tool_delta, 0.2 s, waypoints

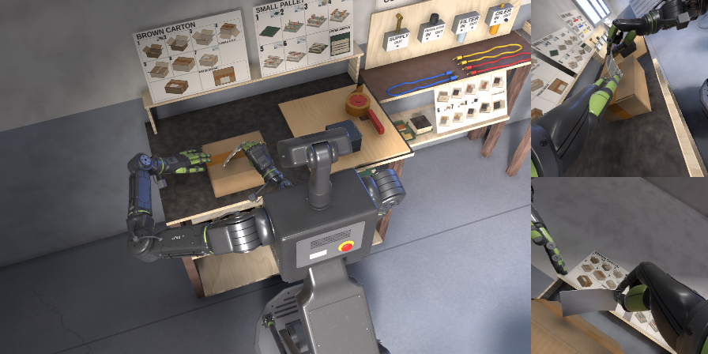R -155 1279 1195, -51 29 81, -22 -95 20, 0, tips 15 46 123, 16 54 125, 6 45 63, -10 43 56, -22 42 51. L -360 1341 1114, 19 97 14, -80 24 -56, 29, tips 56 -104 74, 26 -143 97, 5 -153 102, -17 -142 101, -40 -124 85. Base. Camera 1481, -4 77 63, 100 6 0

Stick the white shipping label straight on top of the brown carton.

R497504510500500499500t512533480i511458468m500500500r500499500l501499500 L500500500499500501499t499500500i500500500m500501500r499497496l500501501 B500500500
